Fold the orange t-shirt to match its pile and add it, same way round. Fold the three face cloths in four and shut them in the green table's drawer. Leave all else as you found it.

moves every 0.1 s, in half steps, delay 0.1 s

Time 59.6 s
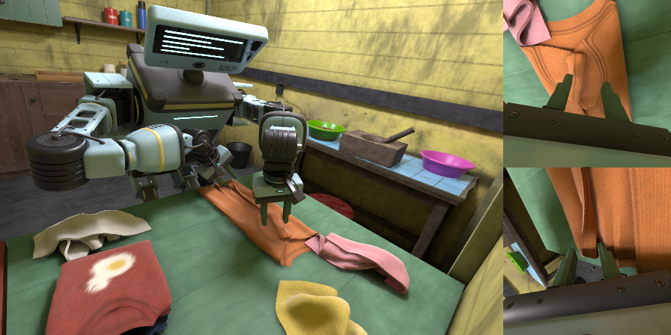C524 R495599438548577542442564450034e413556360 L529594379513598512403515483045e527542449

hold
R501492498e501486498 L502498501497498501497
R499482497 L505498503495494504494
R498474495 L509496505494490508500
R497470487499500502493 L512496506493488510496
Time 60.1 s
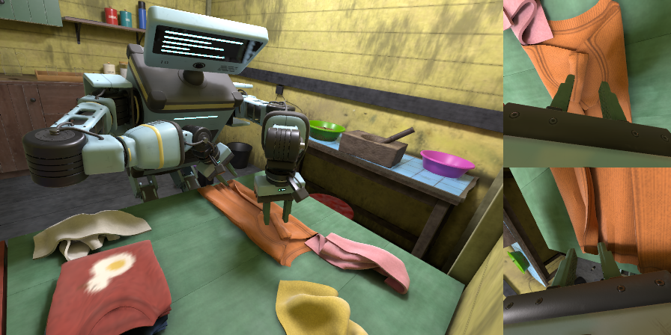C524 R494596438548577542442564450034e413553360 L529594380510599510403512479039e529542450

R497474479 L515496505490486511500
R499478470496500503490 L517496506489484512495
R502480461496500503500 L518498509489482512500
R502482452496500503494 L517498511489482512495
R505486446496500503500 L518498509489482512500
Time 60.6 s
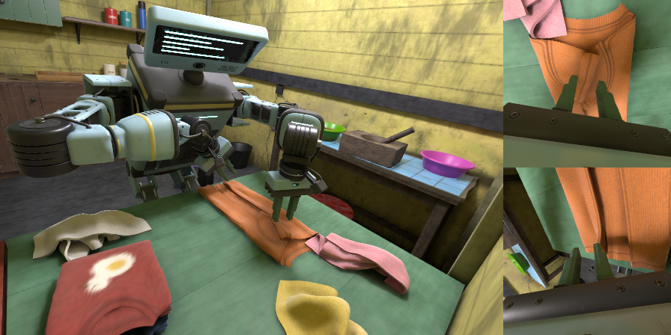C524 R494590429547579540440562449015e409548359 L534593382499600501407499464025e540543457

R508488441498500504495 L518498509489482512496
R510490440498500504500 L518500509489484512500
R513492439496500503497e489492499 L517500511489484512495
R518492442496500503500e494488499 L517500511490484515500
R520494447496500503495 L517500511489488517496
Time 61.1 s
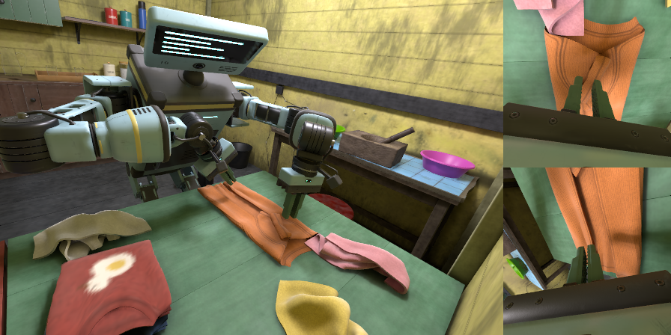C524 R497587412544581538439558447004e403546358 L539593385486598488415482450016e552547467

R524498452 L519502512488490519500
R527502455499502502500 L519506512488490519497
R528500458 L520506510488490519500
R528500458 L519506512488490519500
R529502456 L519510512490490520500
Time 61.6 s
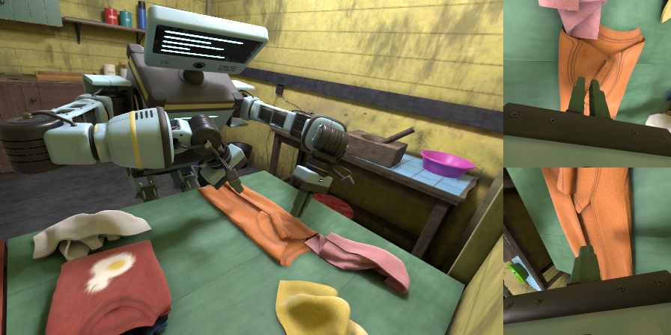C524 R504586401544582537438557447000e405547359 L543594387473593477424464445009e558552475

R529504456 L517512511490490520491
R529504461 L513518509489492517500
R526502466e519498503 L510522507491494513500
R520504474e513496502 L506522505494498508500
R514502482 L503522504
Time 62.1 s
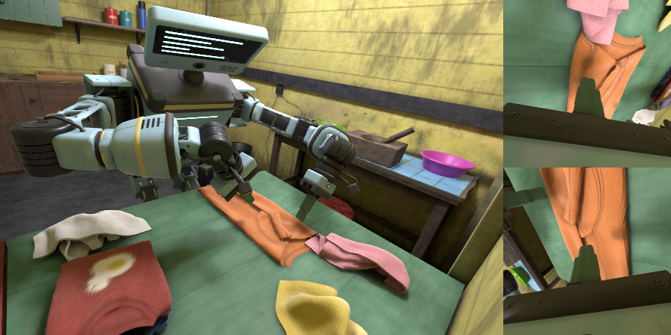C524 R512587389543582537438557447000e411548360 L547599390461585466435448444000e563561485

R507502490 L502514501499500502500
hold
L500500500
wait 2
L498504499
L498510499
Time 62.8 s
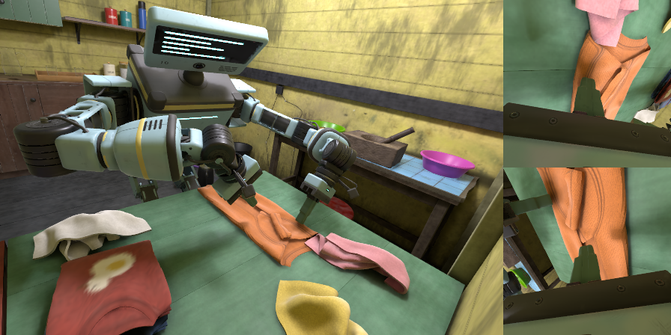C524 R513588388544582537437557447000e412548360 L547601390460585466436447445000e563562485

L498512499
L499510497
L497508496
L496506498
hold
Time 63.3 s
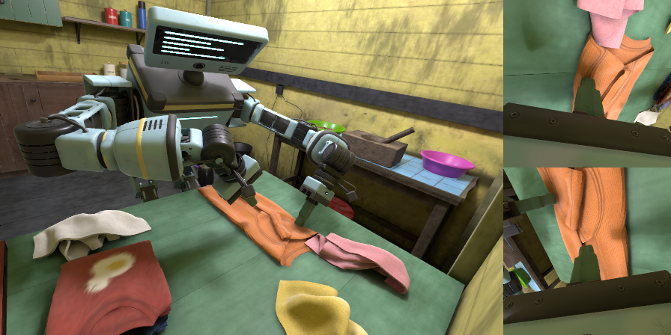C524 R513588388544582537437557447000e412548360 L547603390460585466435447445000e562563485

L498506499
hold
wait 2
R511500496
R522500491
R538502488
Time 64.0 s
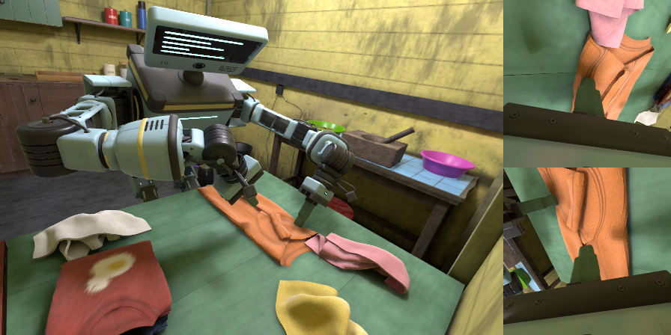C524 R514587388544582537437557447000e413548360 L546603390460585465435447445000e562563485

R548504484 L498506499
R556508486
R560510488
R558514491
R557518493
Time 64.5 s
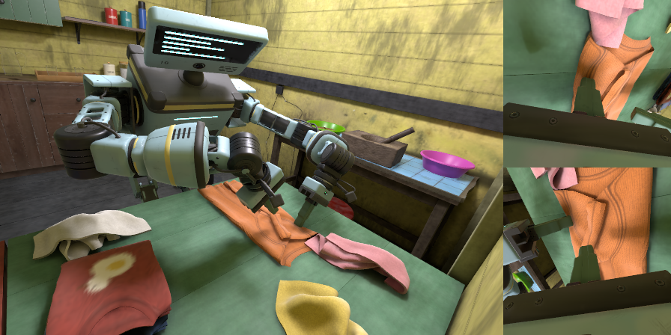C524 R530590384543582537437557447000e429550365 L546603390460585465436447445000e562563485

R555522497
R551526501e551506528
R539532502e537508524
R526536502
R513534500
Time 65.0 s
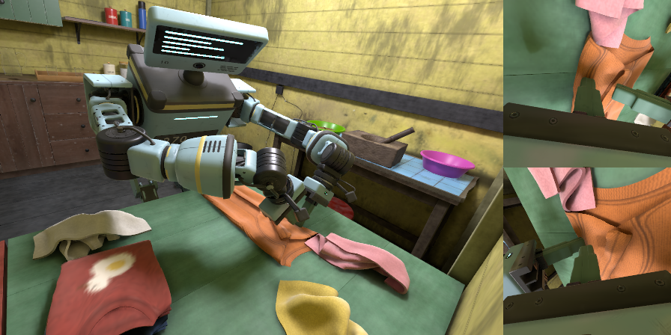C524 R541597384543582537437557447000e440552371 L546603390460585465436447445000e562563485

R504526500 L500506500500500500500
R503514499
R500504500 L498508499
hold
L500506500
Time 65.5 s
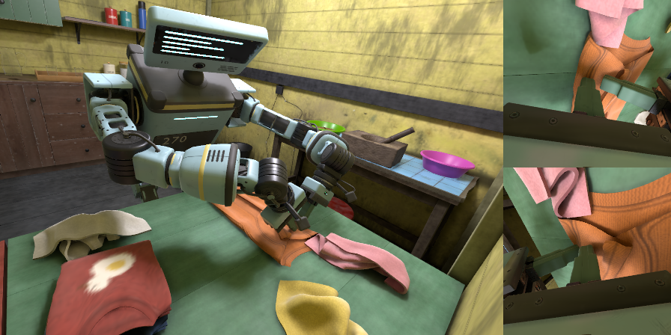C524 R542601384543582537437557447000e441555373 L546603389460585465436447445000e562563485

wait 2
R497502496
R491502495
R485502495
R481502493499500502500
R478502491497500505500
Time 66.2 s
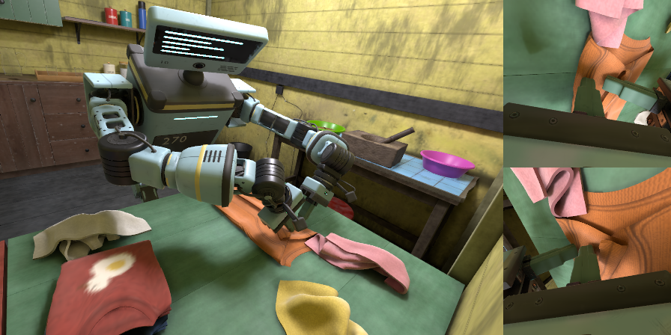C524 R540601384544582537438557447000e439555371 L546603390460585465436447445000e562563485

R475502492494498508500
R473502491493498510500
R471500492493498510500
R472500493491496509500
R472500493489492508500e490480493
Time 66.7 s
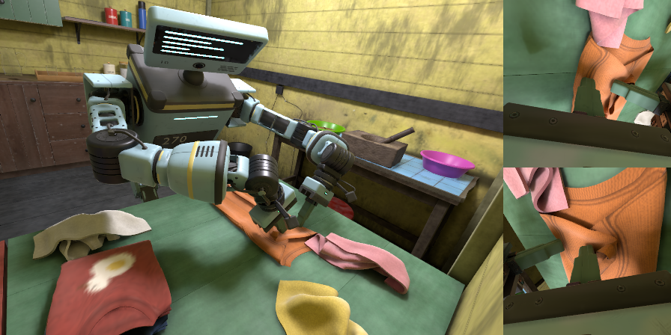C524 R532601381537587532434549442000e435553368 L546603390460585465436447445000e562563485

R473502491488490505500
R471500490488488505500
R471502492488488505500
R473500491489488504500
R474498494491490504500
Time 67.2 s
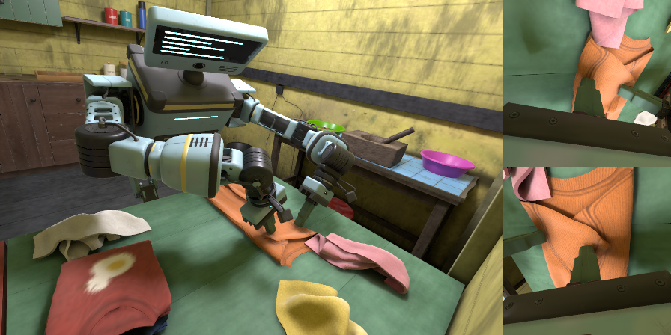C524 R525602379530592526438539432000e432550367 L546603390460585465436447445000e562563485

R475498496493492505500
R477492497
R479484498500498500510
R479480501497496501507
R480480503495490502507
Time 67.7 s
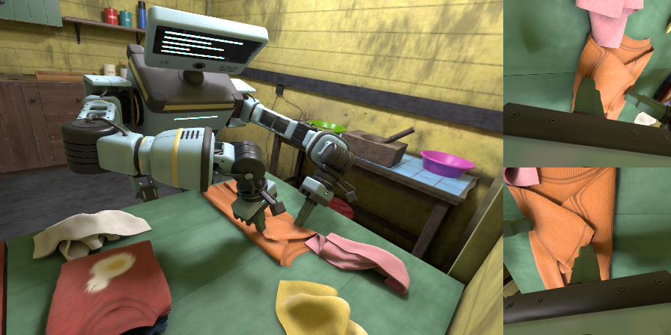C524 R518599378526594523441534427002e427547364 L546603390460585465436447445000e562563485

R479482505495486502500
R479482505492484503504
R479482505492482503500e492478498
R480482508492480503504
R479484510492480503500
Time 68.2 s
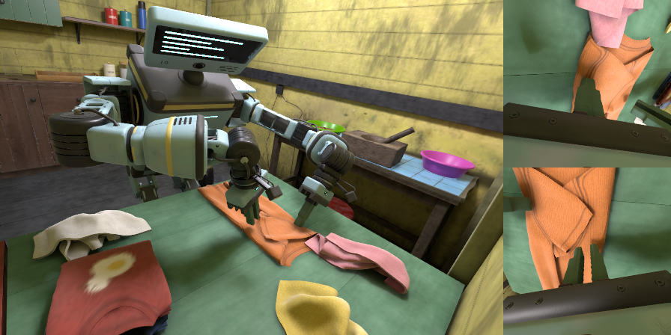C524 R512594379521596519453527416016e423542363 L546603390460585465436447445000e562563485

R481484511490482502503 L498508499
R484484510492484503500
R486486511492486503500 L500506500
R489490508495488502500
R491494504497492501500
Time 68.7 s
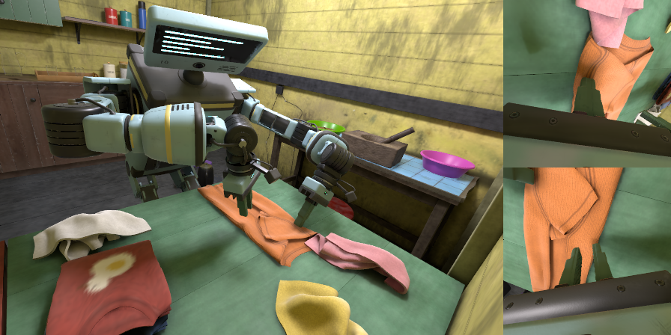C524 R508590382517597515465520408019e422539363 L546603390460585465436447445000e562563485

R495498504499496502500
hold
R502500501500500500500
R501500498
hold
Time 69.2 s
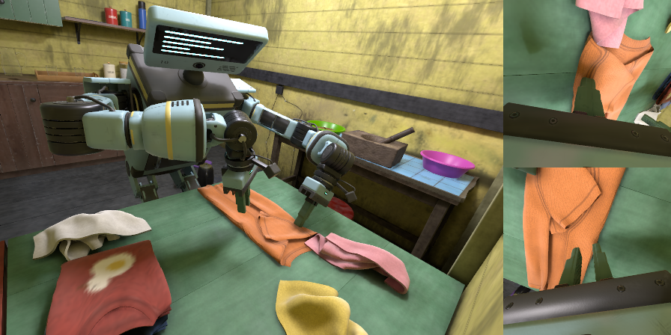C524 R507589383516598514468518407019e422538363 L546603390460585465436447445000e562563485

hold
R497500501500498500500 L499496502
R494500504498494499503 L497482505
R488500505498492499500 L497466510
R485498508498490499503 L497456514500502500510
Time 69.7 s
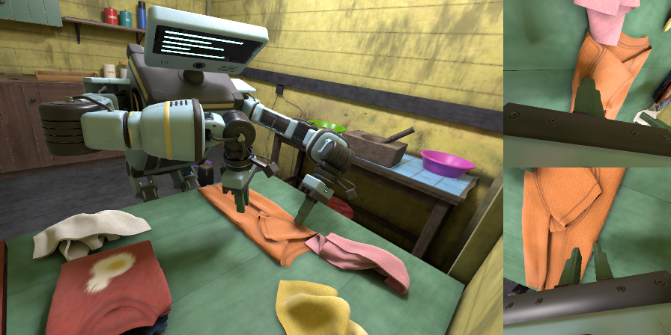C524 R506589384516598514471518406022e421538363 L546601390460585465436447445000e563563485

R481498511498486499500 L495462515499506497507
R478498511497484496500 L491476518497512492505
R478498511497484496500 L487486520498518490500
R480498512498484499503 L485490521496522489506
R481500515498484499500e484494496 L483490525496524489500
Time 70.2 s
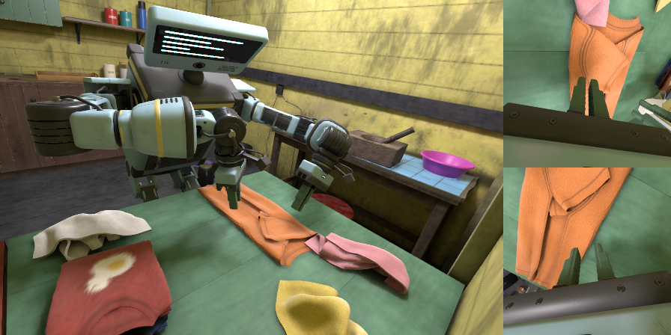C524 R500588387516598514486516402026e416539361 L543593396462587469425451455010e565559489

R481500515496486498500 L484492528496522489503
R481498515496484498500 L482492527496522489500
R481498515499484497503 L481492528496524489503e507488513
R481500515499484497500 L480494530498524490500
R481500515496484498500 L477494531497522487503
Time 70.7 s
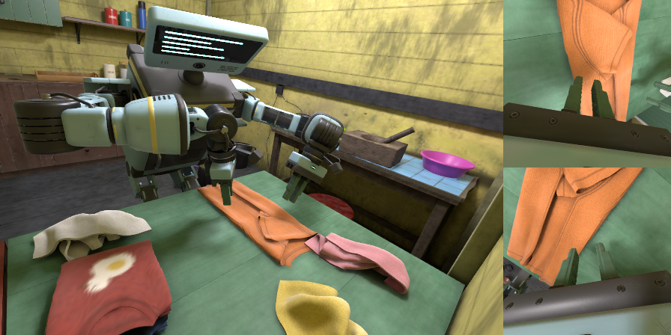C524 R495588391516598514501514401029e412538360 L538590403464590474413458474016e567557493

R483500516496486498500 L477494531497522487500
R485498517498486499503 L477494531496522489504
R484500519498484499500 L475496532498522490500
R482500518497484496500 L477496533496524489503
R482500518497484496500 L477496533496524489500
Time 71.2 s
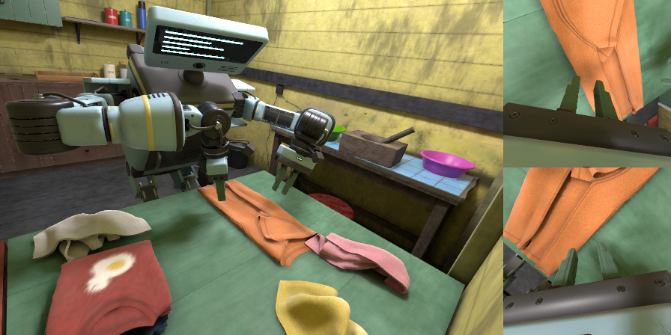C524 R491588395516598513515511402032e410538360 L532589411469592478406467493026e568556496

R484500519498484499500 L475498532496522489503
R486500520498484499500 L477498531497522487500
R486500520496486498504 L477498531499522488503e504488509
R486500520496486498500 L475498532498522490500
R486500520498484499500e494492499 L475500532496524489503
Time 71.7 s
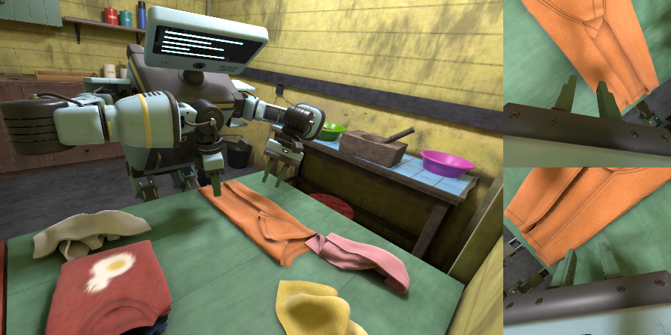C524 R486587401516598513530508405036e408538360 L525588421475595481404478516032e570554499

R486500522498484499500 L477500528496522489500
R486500522496486500500 L477500527498522490500
R486504527494486504500 L477500527499522488500
R486504529495486506500 L477500527501522489500
R486506531495486504500 L473502527503524490500
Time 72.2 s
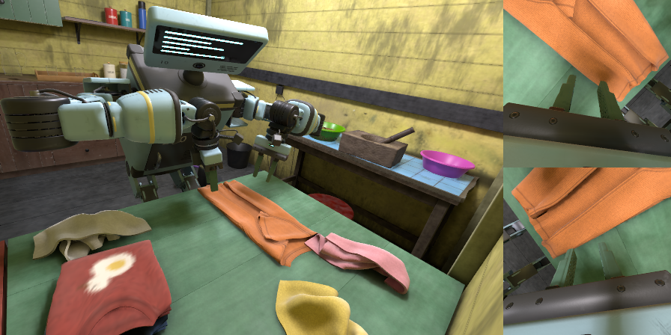C524 R482588407513598511542505409036e409537360 L519588428481597484407488535035e570553500

R486506531494486504500 L469504525505524491500
R485508530493486505500 L468506524505522491500
R486510531493486505500 L466506523503524490500
R489510530495486504500 L467508521503524490500
R488510528495486504500 L465510520505522489500e491490473
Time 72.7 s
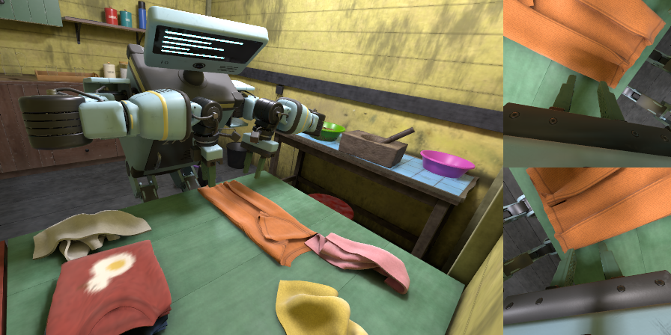C524 R479590416508599507554502416036e415536361 L510590435487599490417495555035e569552496

R490512524495486504500 L468512519505522489500
R492514521494486504500 L471512517505524491500
R495516515494488504500 L475516514505524491500
R496518512496490503500 L478518511505522491500
R496526507499494502500 L486524506503514495500
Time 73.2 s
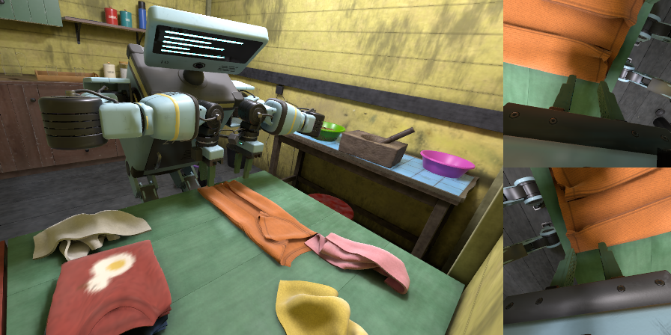C524 R477594421503600502564500423036e422536363 L502593440495600497431499572035e566551488

R498530504e504512500 L491530504502508496500
R501524503e503508499 L495532504
R499516502e504504502 L497526501
R500508500 L500514500
R500504500
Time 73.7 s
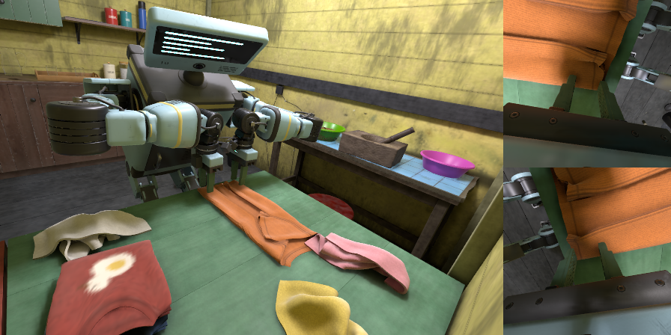C524 R476600422503600502565500424036e423538363 L500600440498600498435500576035e564555486

L500502500
hold
hold
hold
R500508500 L500506500
R500516500 L502512501
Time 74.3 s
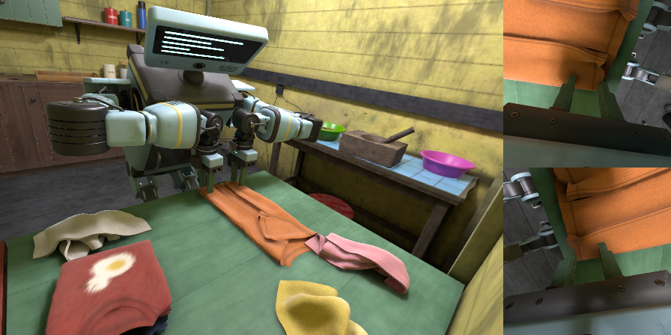C524 R476601422503600502565500424036e423539363 L500601440497600498435500576035e564555486

R500520500 L502516501
R500518500 L503516499
R500512500 L502512501
R500510500 L500508500
R499508497
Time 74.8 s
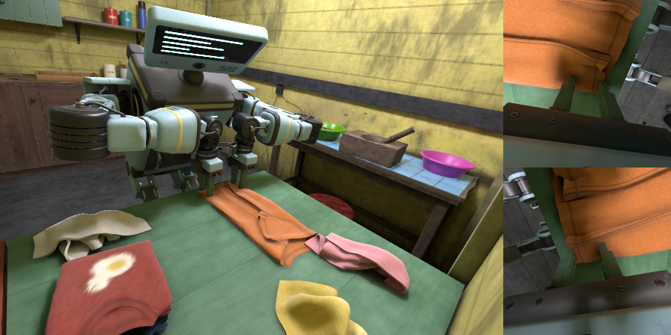C524 R476604423503600502565500424036e424541363 L501604441497600498435500576035e564557487

R499506497 L500506500500500500500
R500506500
hold
L502504501
R498504499500500500495 L502504501500500500496
L500506500
R501506498
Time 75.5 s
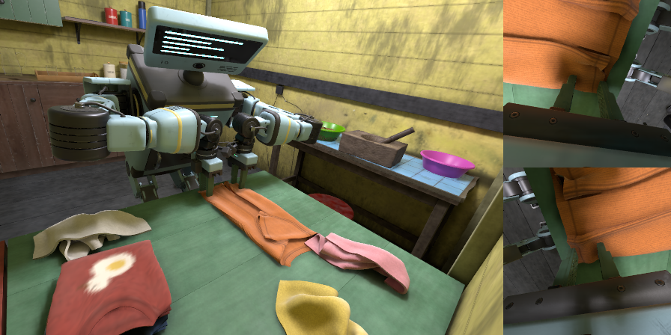C524 R476604423503600502565500424031e424541363 L501604440497600497435500576031e564557487

hold
R501506498499500502496 L502506501503500499495
hold
R501504498500500500495 L501506498500500500496
hold
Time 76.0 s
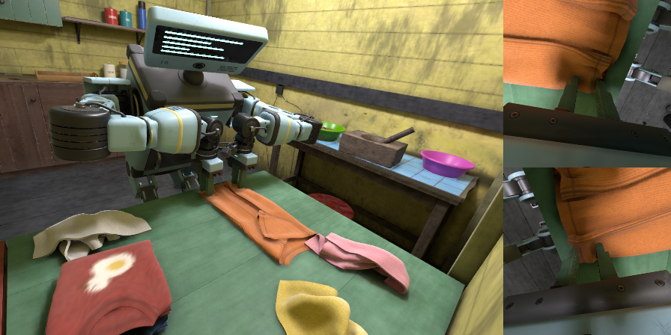C524 R476604422503600502565500424023e424541363 L501604440497600498435500576023e564557487

R501506498500500500496 L500504500500500500495
hold
R499506497500500500495 L503506499500500500496
hold
R501504498500500500496 L501506498503500499495
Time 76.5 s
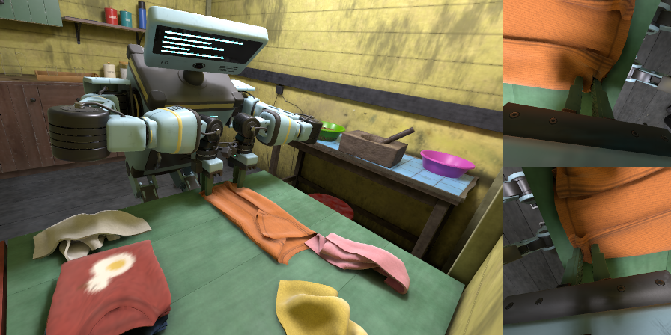C524 R476604422503600502565500424015e423541363 L501604440497600497435500576015e564557487

hold
R499506497499500502497 L500504500500500500497
hold
R501506498500500500497 L502506501500500500497
hold
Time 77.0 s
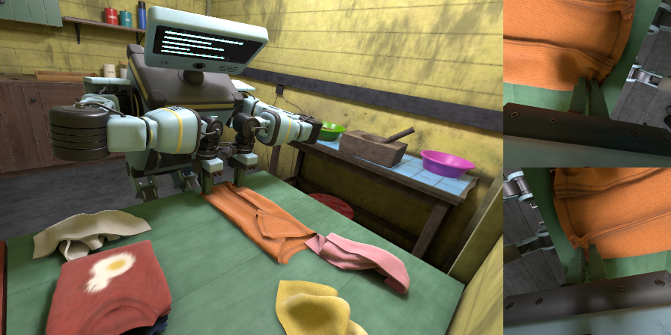C524 R476604422503600502565500424004e424541363 L501604440497600497435500576002e564557487

L501506498
hold
R499504497
hold
R501506498
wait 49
R501498498 L503496499
R501488498 L503486499502500501500
R502474496502500501500 L504474497
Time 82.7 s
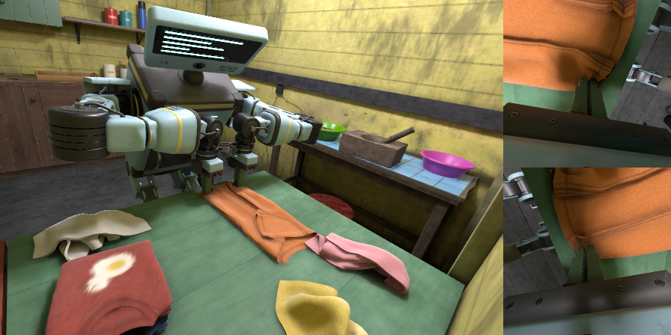C524 R476603422503600502565500424004e423541363 L501604440497600497435500576002e564557487

R505460494504500502500 L504462497501500503500
R506454492504500502500 L505454494501500503500
R509454491504500502500 L510454494503500504500
R513452484504500500500 L513452488
R516452481 L514452485501500503500
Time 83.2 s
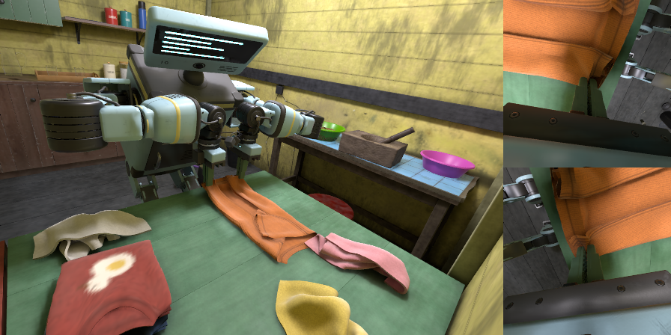C524 R478593420502600505565503424004e422536363 L503593439495600499435498576002e565552487

R520454479502500501500e495476502 L517454480501500503500e501488498
R523458476504500502500e496478503 L521458477503500504500e502476501
R525462472504500500500 L523462476503500504500
R524466470 L524464474501500503500
R527468469504500502500 L526466471501500503500e498472499
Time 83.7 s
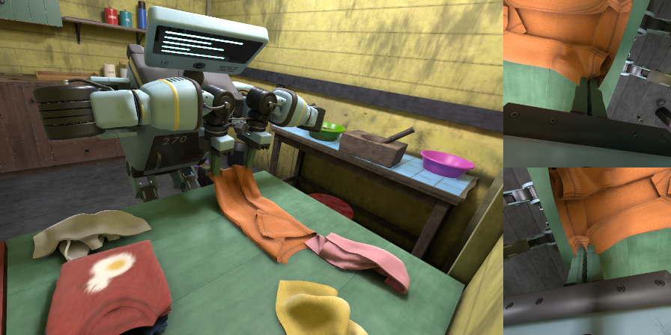C524 R484581414502600508565505424004e420531364 L508581433492600500435494575002e565545486

R531468466504500502500 L527468469500500504500e497460501
R532474464503502499500 L528472467e496470498
R532480464503502499500 L532476464501500503500e495484493
R532486463503500499500 L532484463501500503500
R533490461503500499500 L532490463501500503500
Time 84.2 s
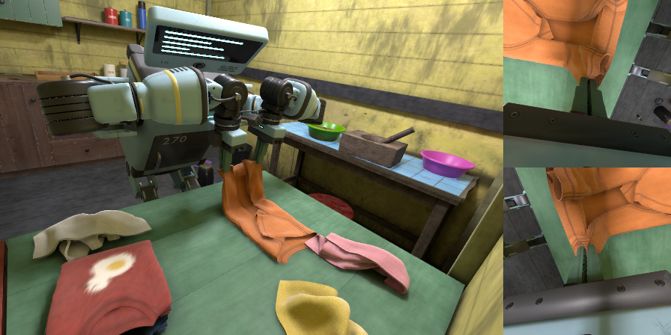C524 R492573404501599512565508424004e422530365 L516573424489599501435492575002e564538485

R536492460504500502500 L532492463501500503500
R536492460504500502500 L533492461500500504500
R534494459503500499500e521498508 L536494460500500504500
R534498459503500499500e516498508 L535496462501500503500
R534502459e524502510 L533500461501500503500
